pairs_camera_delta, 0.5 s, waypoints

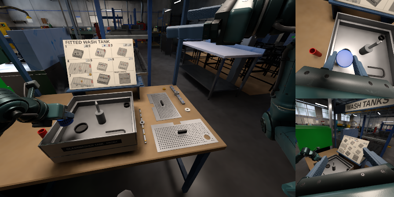R 85 -179 257, -81 -27 53, 55 -68 49, 110. L -341 73 444, -9 28 96, 99 -6 11, 48. Base. Head -10 34. Camera 493, 0 -83 -56

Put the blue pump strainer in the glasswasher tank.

R: position x=+0 y=+0 z=+0 | L: position x=+13 y=+21 z=+38 rotation rx=+0.0 ry=-2.3 rz=-1.5 grip=-10 | base forward=+0 left=+0 turn_left=+0.0
